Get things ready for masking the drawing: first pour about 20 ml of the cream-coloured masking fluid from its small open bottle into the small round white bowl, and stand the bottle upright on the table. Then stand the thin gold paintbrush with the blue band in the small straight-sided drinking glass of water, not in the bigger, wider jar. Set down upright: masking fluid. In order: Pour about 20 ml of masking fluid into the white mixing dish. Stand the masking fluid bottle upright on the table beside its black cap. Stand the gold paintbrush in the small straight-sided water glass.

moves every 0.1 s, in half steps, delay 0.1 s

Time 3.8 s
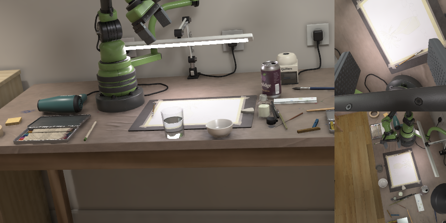C519 R487587682552586502451531419094

hold
R504500496
R511502492497498497500
R526506481494496494500
R543508470492494491500
R564514457489492488500
R583520448483490486500
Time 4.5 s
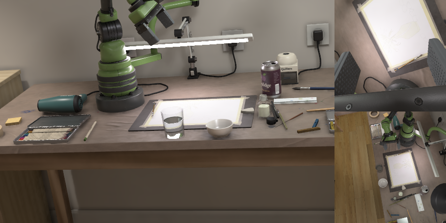C519 R491587679554584500453530417094

R600530442480490483500
R611536440479490481500
R620544443479490484500
R623552448479492484500
R621560455479494487500
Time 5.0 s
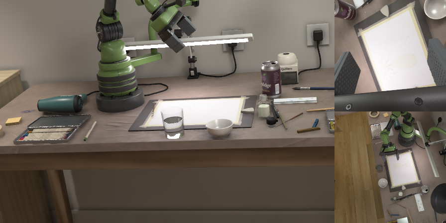C519 R512594667563578495463524410094

R618566464479496487500
R615572472480498488500
R612580481480500491500
R608588491480500494500
R602594499482502495500
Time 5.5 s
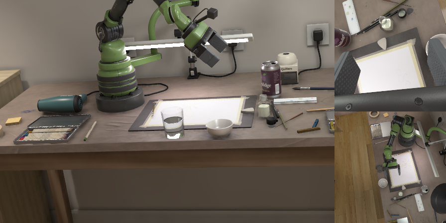C519 R535608661569571486467514407094

R592598509483502500500
R583600514484504501500
R569596520486502503500
R555584522489502503500
R538566519491502503500
